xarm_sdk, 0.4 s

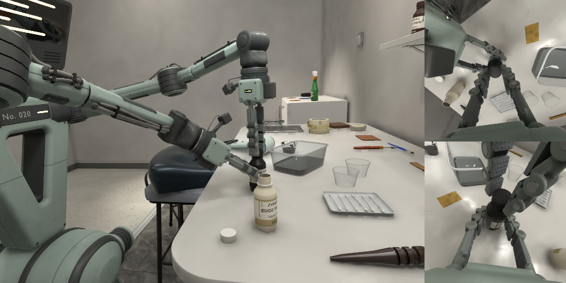R 693 86 44, 74 36 -57, 44 -90 0, 39. L 693 86 116, 1 0 -100, 30 95 0, 27. Camera 723 -550 267, -21 95 -21, 98 21 -6
right.set_servo_cartesian([693.3, 85.6, 43.9, -179.5, -55.3, 25.7])
right.set_gripper_position(287)
left.set_servo_cartesian([692.7, 85.8, 115.9, -180.0, 0.5, 162.4])
left.set_gripper_position(198)

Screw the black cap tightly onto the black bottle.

right.set_servo_cartesian([693.3, 85.7, 44.0, -179.5, -55.1, 25.8])
right.set_gripper_position(0)
left.set_servo_cartesian([692.7, 85.7, 113.7, -180.0, 0.5, 162.8])
left.set_gripper_position(309)
